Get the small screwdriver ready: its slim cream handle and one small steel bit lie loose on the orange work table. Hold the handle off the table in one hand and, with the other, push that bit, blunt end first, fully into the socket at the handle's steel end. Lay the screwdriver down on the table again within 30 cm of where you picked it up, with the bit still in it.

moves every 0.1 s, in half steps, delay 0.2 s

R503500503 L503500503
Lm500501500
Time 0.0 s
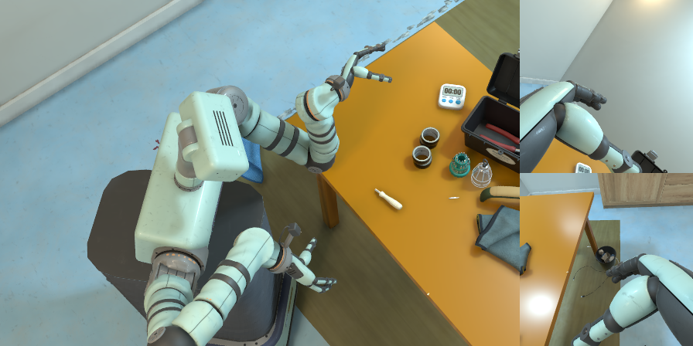C561 R483870395550566556535543417080t513490603i518589604m503590605e418807333 L525843507599511508508496400081t513510603i518411604m503411605e481912487

Li498500500m500516499
R502500501 L502502501i496500500m500537488
Li496500500m501547468
Li497500500m502536463
Lm501517472
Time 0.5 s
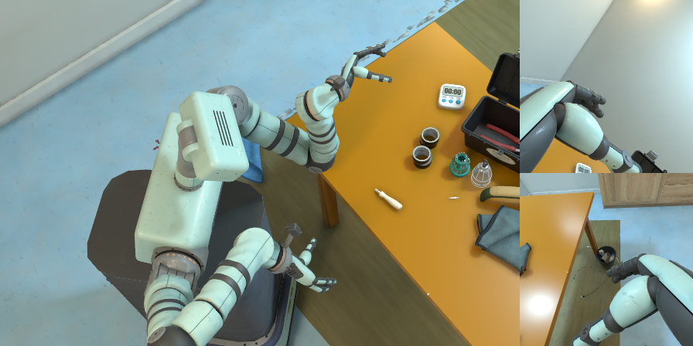C561 R483870394551566556535543417080t513490603i518589604m503590605e418807333 L525843507599511508508497400069t513510603i515411604m504447593e481912487

hold
Lm500502494
Lm500500496
hold
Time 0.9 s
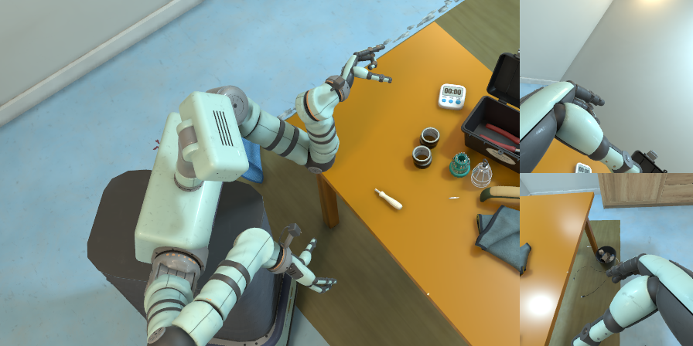C561 R483870394550566556535543417080t513490603i518589604m503590605e418807333 L525843507599511508508497400061t513510603i513411604m505463566e481912487

Ri501500500
Rm501500500
Ri502500500m502500500
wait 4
Ri500499500 L506498500
Rt500506501i500491501m500494500 L515492486506502496500t500494501i500505501e508496520
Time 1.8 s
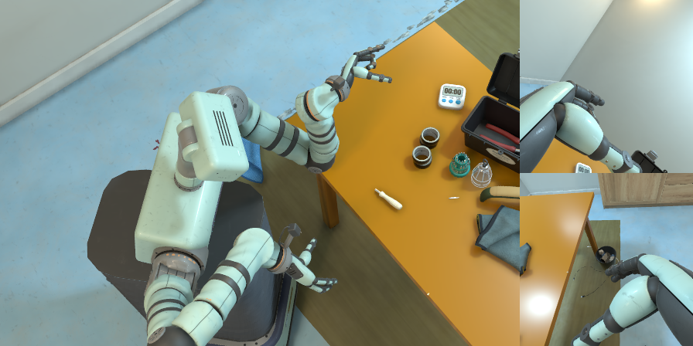C561 R483870394550566556535543417080t513490603i520589604m505590605e418807333 L525843507599511508508497400061t513511603i513411604m505463563e481912487

Rt500511501i500486501m500488500 L525482468513506492500t500491500i499510498e510494539
Rt500512501i500486501m500488500 L540472450520510485500t500488495i500512494e516486546
Rt500512500i500488500m500488500 L549462434525514481500t500487489i500513487
Rt500511500i500489500m500488500 L554460427528514480500t500489487i500511488
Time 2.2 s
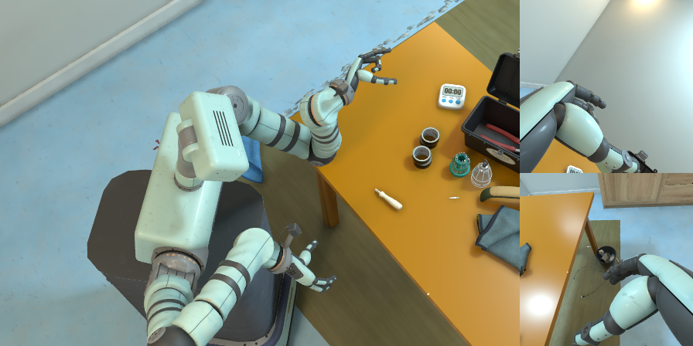C561 R483870394551566556535543417070t513497605i520578605m505582605e418807333 L529840502600505506506503400050t513504604i513420604m505463563e483911492

Rt500512500i500490500m500488500 L554458425528514480500t500489491i500510493
Rt500512500i500489500m500488500 L554458427530516480500t501489495i501510498
Rt500511500i500494500m500490500 L553460431530516479500t501490498i502511500
Rt500503500i500496500m500495500 L549466441528516478500t501489499i501511500
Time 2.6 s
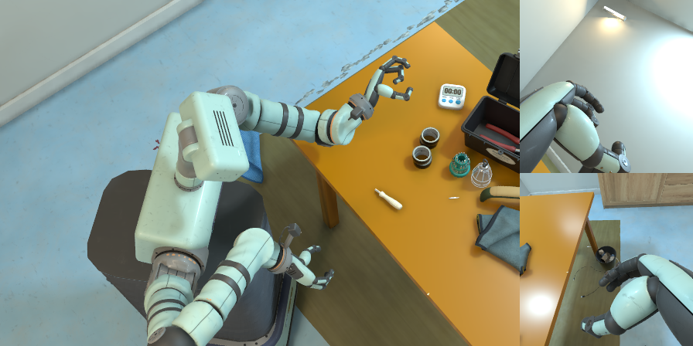C561 R483870394551566556535543417042t513511605i520565606m505567605e418807333 L540830485599490496499524403028t513489592i513434592m505463563e488905502

Rt500503500m500496500 L543476453528518480500t501492500i501505500
Ri500497499 L534484469528518484500i500504500
Rt501511497i500494498m500494498 L527492482531518489500t500497500i500501500
Rt500502500i500499500m500499500 L522498492531520496500t499502499i501507498m500500499
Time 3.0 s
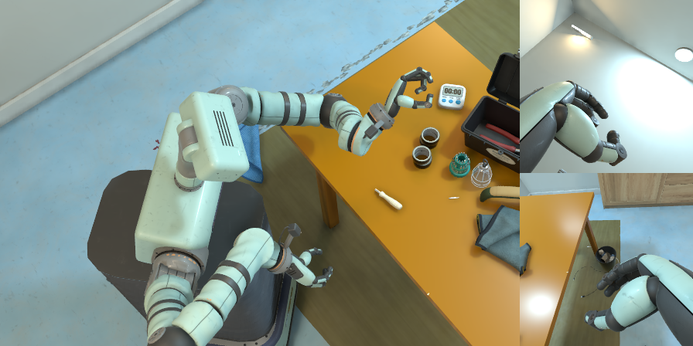C561 R483870394550566556535543417028t513518605i520559605m505559605e418807333 L551823472595477480493547412010t515477591i515445592m505463562e493894514

Ri500502500m500501500 L517502499531522502500i500501500m501500500
Ri500503501 L515504505530524504500t500499500i500501500
L512506508532522506500t501492497i501506497m500500499
L513510513532522506500t501499500i500499500m499500500
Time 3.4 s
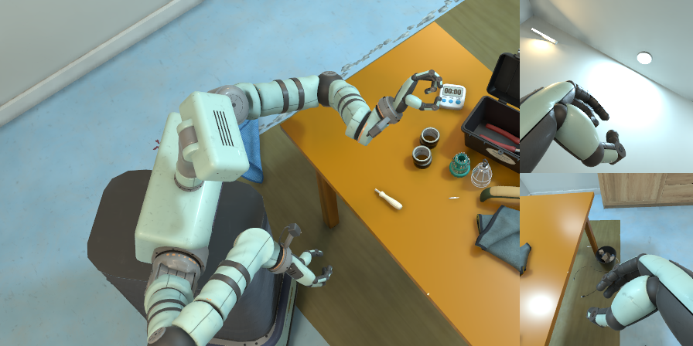C561 R483870394550566556535543417024t513521604i520558605m505558605e418807332 L554823470591482463483564425010t514478590i515448591m505463562e491890525

L512510515532522504500t500499500i500501500e472446573
L511514516532522506500t500502502i499496502m500500501e466442571
L510516520530520506500e463448561
L509518524530520504500e461454552
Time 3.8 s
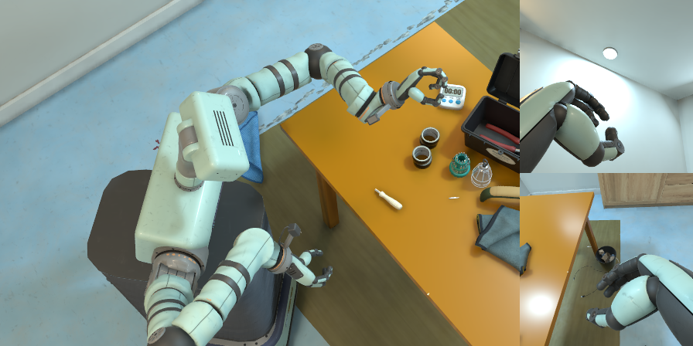C561 R483870394550566556535543417026t513520605i520559605m505559605e417807332 L556826472583499444468581450006t514474590i515449591m505463562e483878545

L510524527532522506500
L508526526532522506500e460444544
L509526524530520504500e465438535
L510528520532520504500e473442523
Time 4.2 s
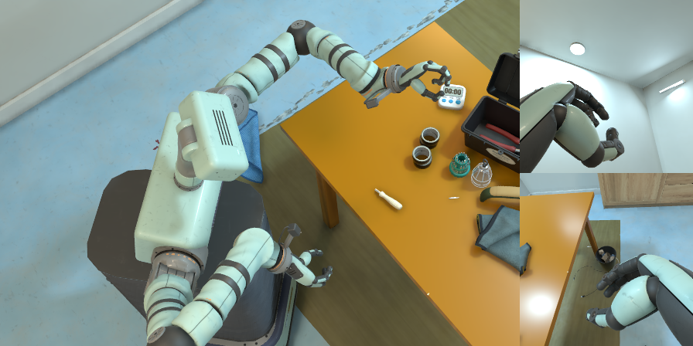C561 R483870394550566556535543417026t513520605i520559605m505559605e418807332 L557831477573516434459588476007t514475591i515447592m505463562e474867556

L509528518532520506500e478452516
L508528515532522506500e487468508
L508530513532522506500e495482503
L509534509532520506500e503494497
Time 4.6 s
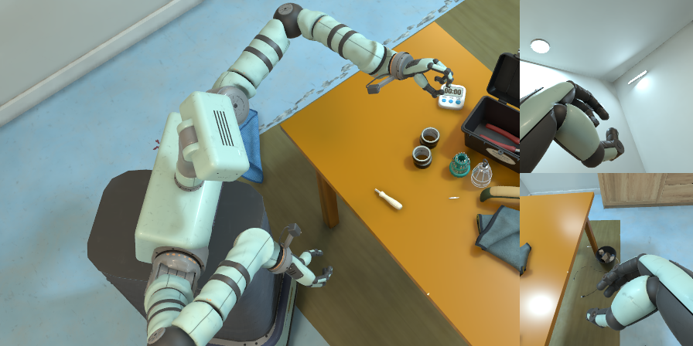C561 R483870394551566556535543417026t513520605i520559605m505559605e417808332 L558837480561535429454589504007t514475591i515447592m505463562e469858560

L509534505530520504500e511506493
L511538504532520506500e519518487
L511538499530522506500e525520481
R503498503 L510540495530524506500e528510478
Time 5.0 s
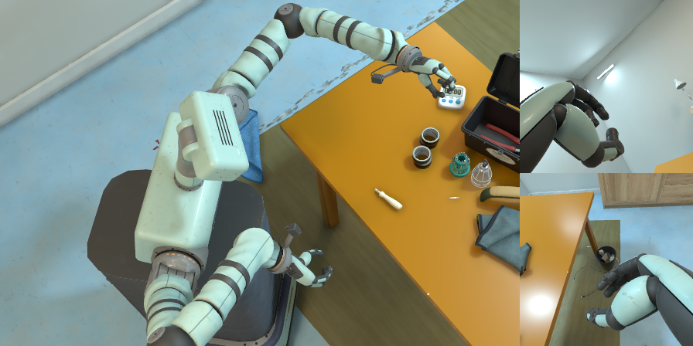C561 R483870394550566556535543417026t513520605i520559605m505559605e417808332 L560846481549554431454583532007t514475591i515447592m505463562e471861559

L509544491530524506500
L511548487530522506500
L512550483530522506500
L511556478530524506500
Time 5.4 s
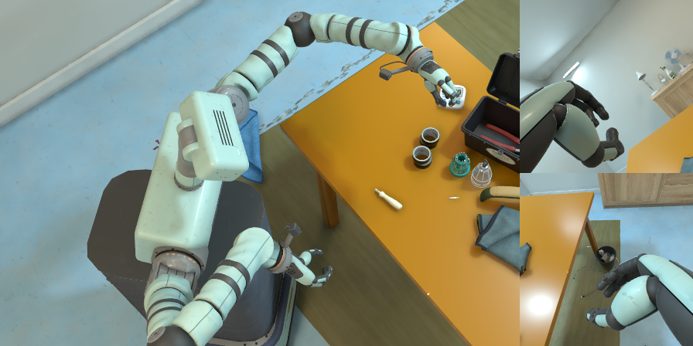C561 R483870395551566556535543417026t513520605i520559605m505559605e418807332 L561854479536568437458573554007t514475591i515447592m505463562e476863555

L511562474530524506500
L513566475530522506500
L513568473530522506500
L511568472530522506500
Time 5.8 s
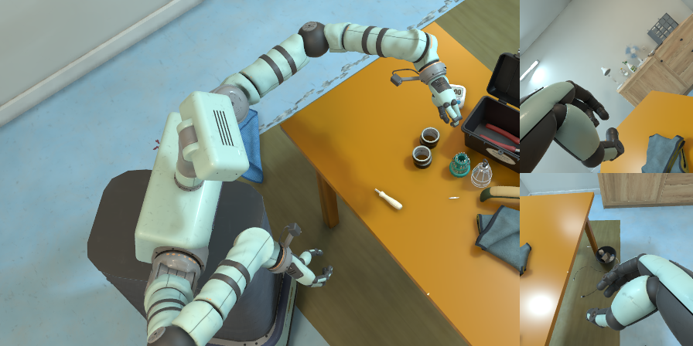C561 R483870395551566556535543417026t513520605i520559605m505559605e418807333 L562868474523583448467556576007t514475591i515447592m505463562e484865547

L512568470530522506500
L511568472530522506500
L511568472530522506500e534492435
L512568470530522506500
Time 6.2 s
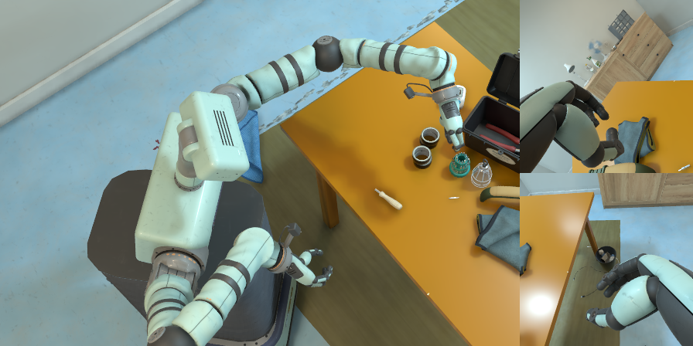C561 R483870395551566556535543417026t513520605i520559605m505559605e418807333 L564883468511593465480536591007t514475591i515447592m505463562e492866536

L511568472530522504500
L511562474528520503500
L512556477524518504500
L509546480520514504500
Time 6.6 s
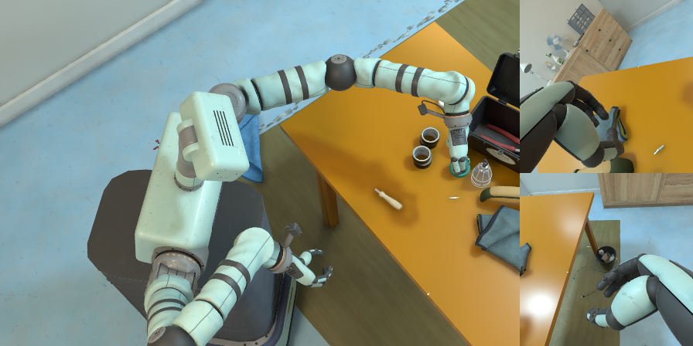C561 R483870395550566556535543417026t513520605i520559605m505559605e418807333 L566900462503599488497512599007t514475591i515447592m505463562e500866516

L505534485516510503500
L504520493508506501500
hold
hold
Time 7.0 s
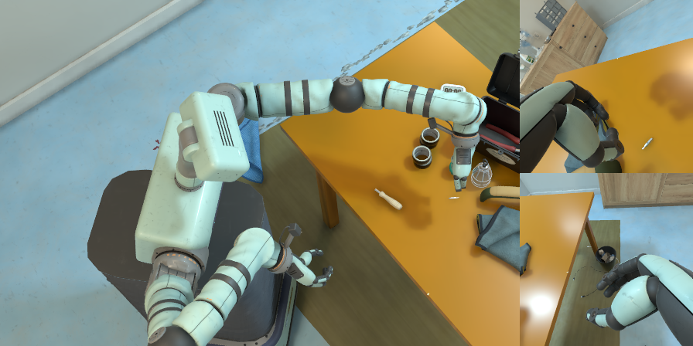C561 R483870394550566556535543417026t513520605i520559605m505559605e418807333 L567908458500600499506501600007t514475591i515447592m505463562e503865501

hold
hold
hold
hold
R503498503 L503500503
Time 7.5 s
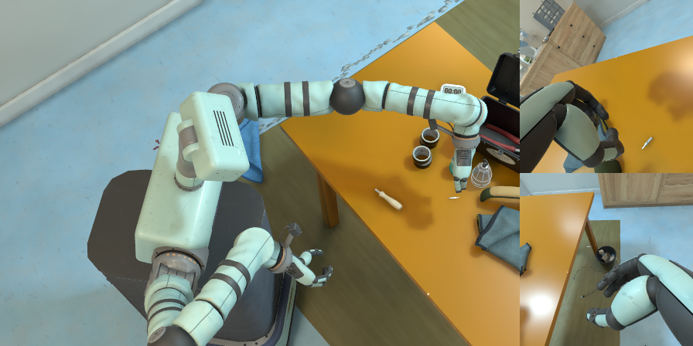C561 R483870395550566556535543417026t513520605i520559605m505559605e418807333 L568908458500600499506501600007t514475591i515447592m505463562e503865501

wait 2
R501500503
hold
R502498501
R506494496501500498500
R514484484501502496500
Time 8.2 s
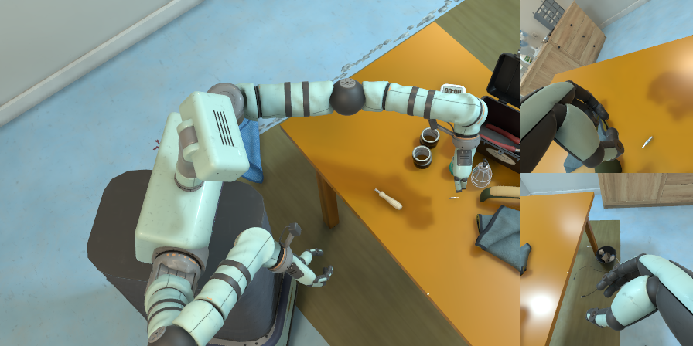C561 R483870395550566556535543417026t513520605i520559605m505559605e418807333 L568908458500600499506501600007t514475591i515447592m505463562e503865501

R522474472502504494500e471516473
R528464459505504491500e460522468
R533456446508502488500e453534457
R535452434509502486500e452546448
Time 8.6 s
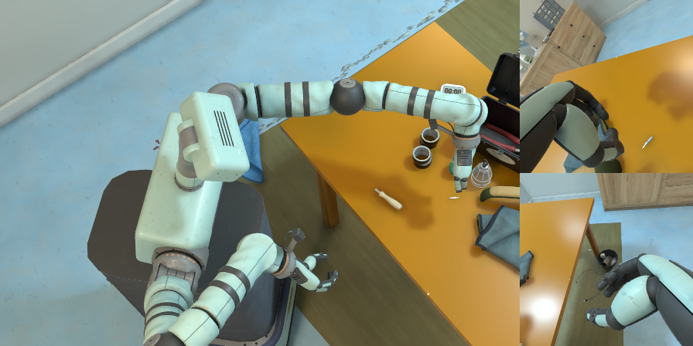C561 R488864388554562557536544418026t513520605i520559605m505559605e412810328 L568908458500600499506501600007t514475591i515447592m505463562e503865501

R538452424511500485500e455560445
R540458418514498484500e460578442
R542470419516494484500e473592442
R546484427516488484500
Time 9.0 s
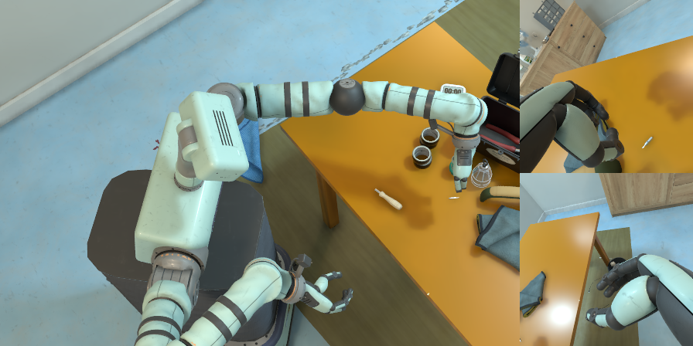C561 R496854371560550563542547422026t513520605i520559605m505559605e403821318 L568908458500600499506501600007t514475591i515447592m505463562e503865501

R553500444516480484500e515618448
R563520468514472484500e539622458
R578536507510464482500e574620474
R588550546505458485500e599606495
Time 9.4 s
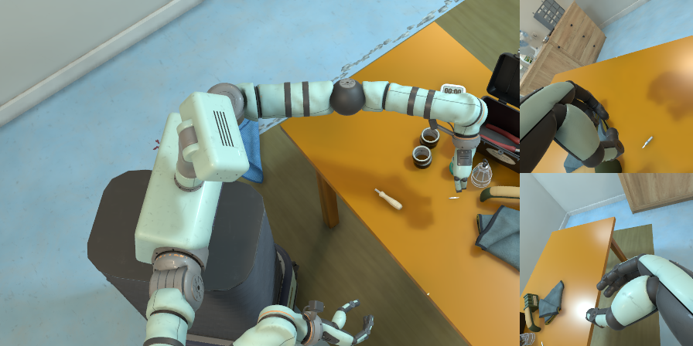C561 R504852359556536575556550434026t513520605i520559605m505559605e403838309 L568908458500600499506501600007t514475591i515447592m505463562e503865501

R590556591497450484500e617584516
R582556633489444482500e628562534
R570556669482438479500e636538554
R554554693473436474500e636510573
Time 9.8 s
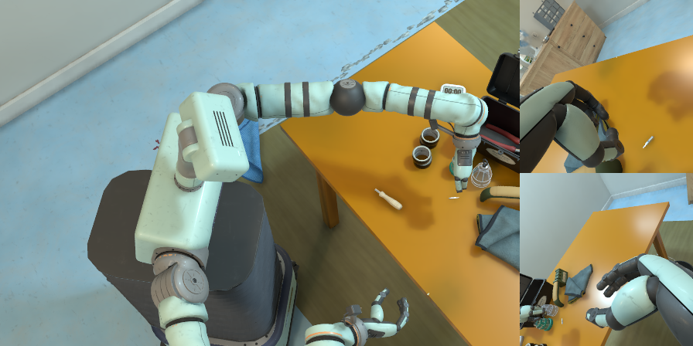C561 R524865378524531592584541464026t513520605i520559605m505559605e433864311 L568908458500600499506501600007t514475591i515447592m505463562e503865501

R531554704463434471500e628486589
R507556700454434468500e616466600
R491556685449436464500e601448609
R483558659448440461500e579438611
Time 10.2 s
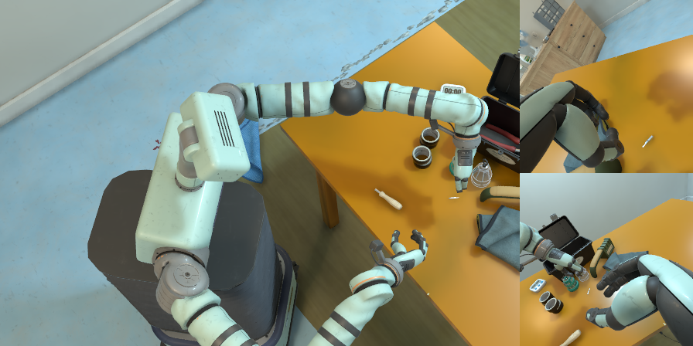C561 R530878421487555583598517505026t513520605i520559605m505559605e463861331 L568908458500600499506501600007t514475591i515447592m505463562e503865501

R480558630446444459500e558430610 L499498502
R484554600446448459500e539430604
R490546573448454460500e525434597
R496538549451462463500e512440584
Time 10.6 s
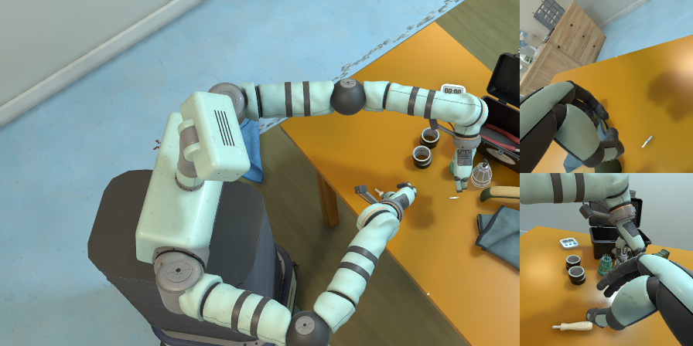C561 R526891447478584550591499540026t513520605i520559605m505559605e475851350 L568908459500600499506501600007t514475591i515447592m505463562e503865501

R502528532458468467500e504448571
R506520521466474474500e498458556
R508512513473480478500e496468543
R506504506482488485500e497478528
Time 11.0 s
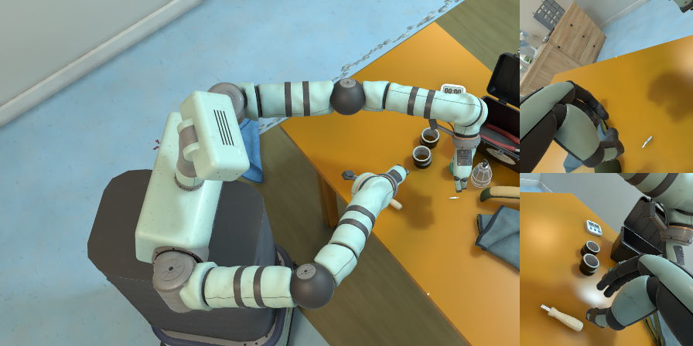C561 R526900456494599514575495566026t513520605i520559605m505559605e479838371 L568908459500600499506501600007t514475591i515447592m505463562e503865501

R503502503492494493500e497490508
hold
R501500503
hold
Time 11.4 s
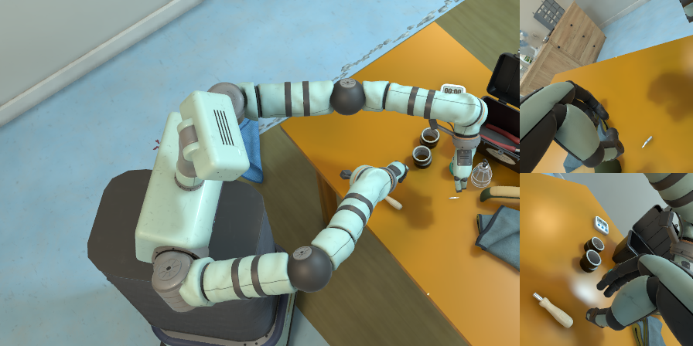C561 R528901456503600503569496573026t513520605i520559605m505559605e478833378 L568908459500600499506501600007t514475591i515447592m505463562e503865501

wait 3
R499500502
hold
R499498502
hold
hold
R499500502
R501514503e506516489 L502514501502500501500e504524499
R504532501499500502500e516542484 L502536501501502503500e508562507
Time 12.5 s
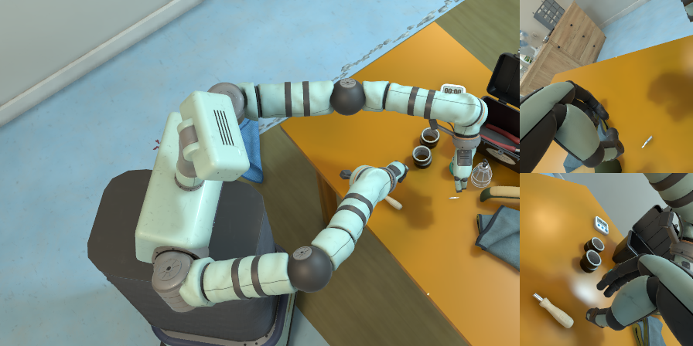C561 R527901457503600503569496572026t513520605i520559605m505559605e478833378 L568908459500600499506501600007t514475591i515447592m505463562e503865501

R504548501e522558478 L504552501e515592520
R504546501e522558478 L506548502e515596524
R501534503e520548479 L503532503e512586521
R497514503e512532483 L499512504499498497500e508558513
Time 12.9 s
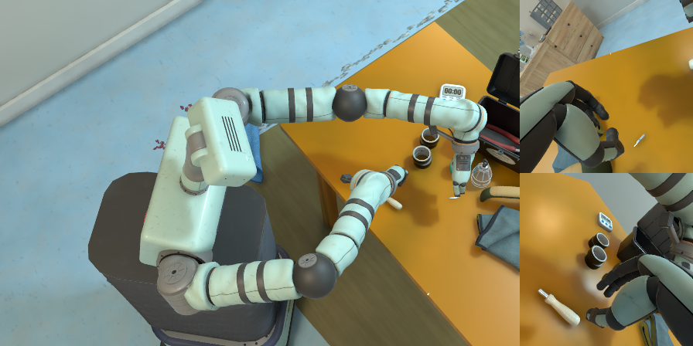C561 R527908456501600503569497572026t513520605i520559605m505559605e481841376 L568916458499600500506500600007t514475591i515447592m505463562e504877503

R494498504499500497500e504512487 L495494503e503526505
R495490503
hold
hold
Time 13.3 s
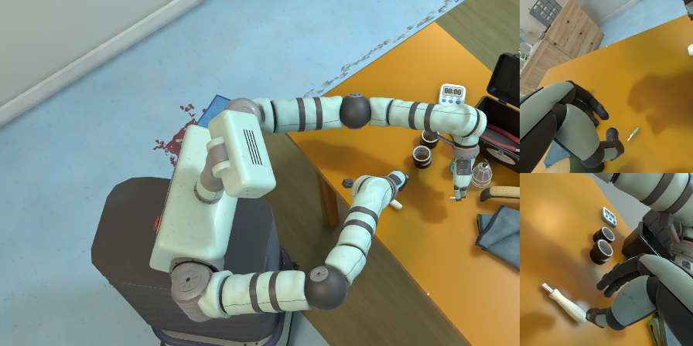C561 R528912457502600503569496572026t513520605i520559605m505559605e485849374 L568919459500600500505500600007t514475591i515447592m505463562e506891507

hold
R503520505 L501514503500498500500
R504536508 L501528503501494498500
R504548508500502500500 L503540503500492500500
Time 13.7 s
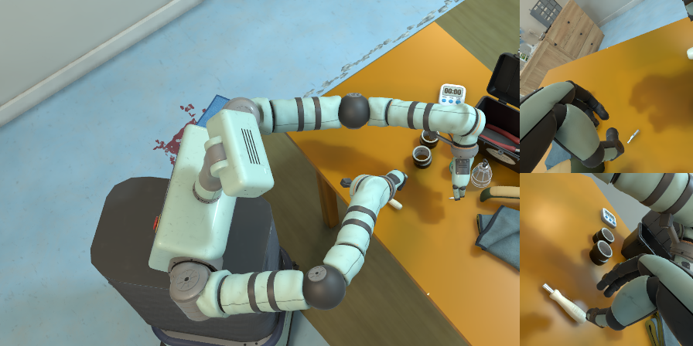C561 R527912456503600502569496572026t513520605i520559605m505559605e484849373 L568919459500600500505500600007t514475591i515447592m505463562e506891507

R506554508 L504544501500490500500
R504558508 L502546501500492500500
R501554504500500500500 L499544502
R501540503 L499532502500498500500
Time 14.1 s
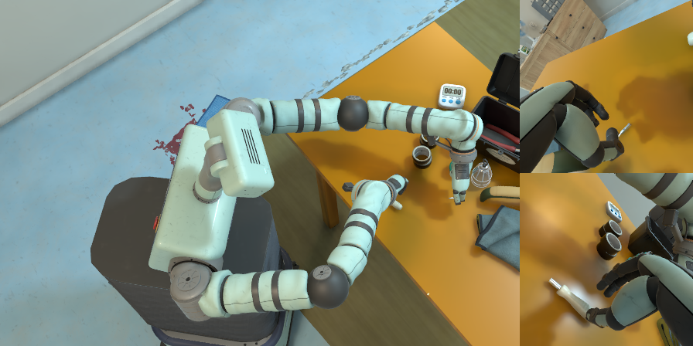C561 R528924458502600502570497572026t513520605i520559605m505559605e487857377 L569929459500600500499500600007t514475591i515447592m505463562e505897507

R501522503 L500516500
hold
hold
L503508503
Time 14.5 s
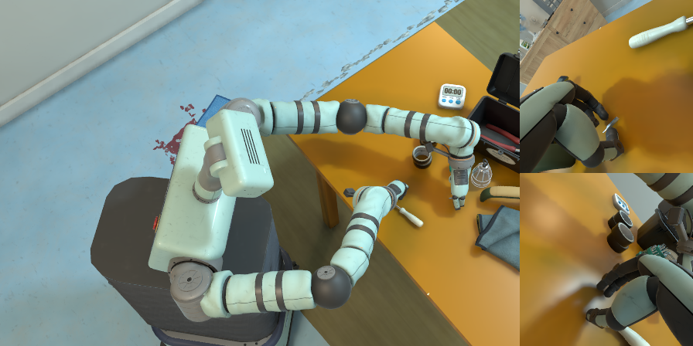C561 R528930458502600502570497572025t512520604i520559605m505559605e487860377 L568934458500600500498500600006t514474590i515448591m505463562e504898507

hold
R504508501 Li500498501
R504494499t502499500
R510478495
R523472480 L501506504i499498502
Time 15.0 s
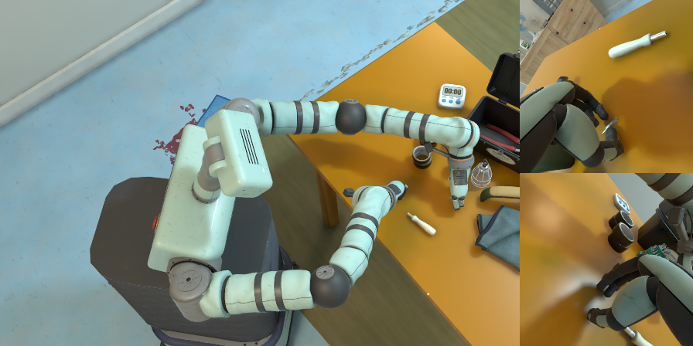C561 R528930458502600502570497572025t512521604i520559605m505559605e487859377 L568934458500600500498500600006t514474590i515447591m505463562e504898507

R537480466500502500500t499500500 L501504504
R543488460t499500500 Lt500501501
R545492460 L501504503i499498502
R545494460 L501502503
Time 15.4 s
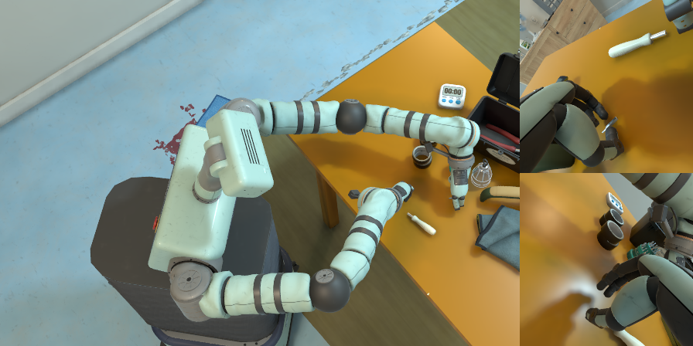C561 R533925454502600502570497571026t513520604i520559605m505559605e487858374 L568934458500600500498500600006t515474590i515447591m505463562e504899507

R543494460500502500500 Li499498502
R543496460 L501502504i499498502
R537504466e498492493
R523520480e499490504
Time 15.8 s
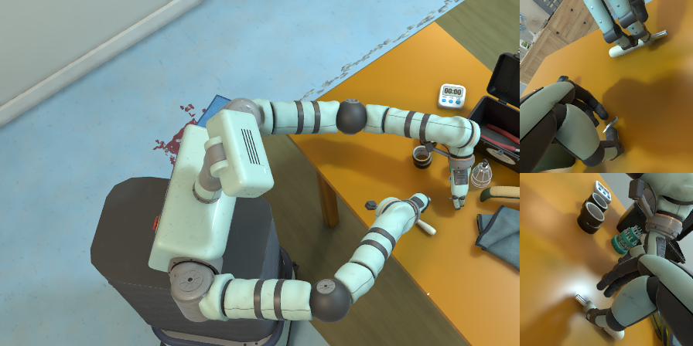C561 R542924444502600503571497571026t513520604i520559605m505559605e486860369 L569934459500600500498500600007t515474591i515447591m505463562e504898507

R511532493
R504528499
R502520501
R501510503
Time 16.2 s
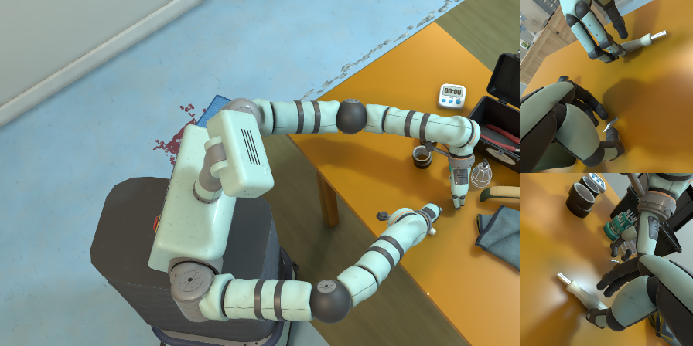C561 R548929439502600503571497571026t513520604i520559605m505559605e487861370 L569933459500600500498500600007t515475591i515446592m505463562e504898507

hold
hold
Rt500504500i500495500m500495500 Lt500495500i501505500
hold
